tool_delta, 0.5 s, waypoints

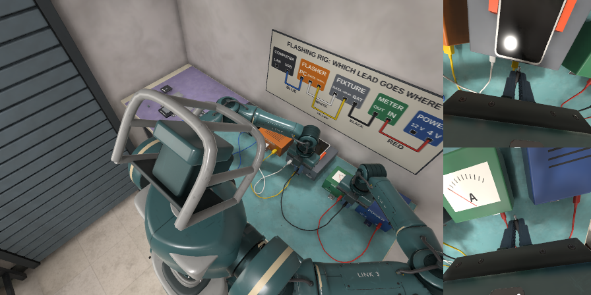R 409 843 372, -1 100 0, 68 1 -73, 9. L 266 843 526, 1 100 -1, 68 -1 -73, 9. Base. Camera 904, -5 79 61, 100 6 0

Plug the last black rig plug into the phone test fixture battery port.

R500500500500500500491 L505538522499500500491 B500500500
